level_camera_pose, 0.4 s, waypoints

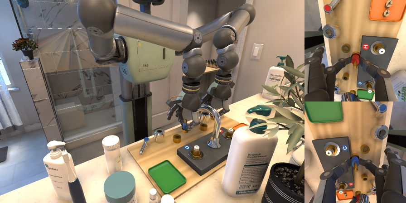R 127 346 533, -3 100 6, -53 -6 85, 13, tips 0 -16 144, 23 79 145, 0 14 146, -23 78 145. L 272 345 624, -3 100 6, 53 7 -85, 13, tips 0 17 144, 23 -82 143, 0 -14 146, -23 -86 142. Base. Camera 467, -1 41 91, 100 1 0
R532587383497600506447494585013t500500500i500500500m500500500r500500500 L568586406497600506553507415013t500500500i500500500m500500500r500500500 B500500500

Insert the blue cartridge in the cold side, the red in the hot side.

R541586367498600505447494585000t500514494i500499500m500479490 L579586390497600506553506415000t500488495i500504502m500518492r500497499
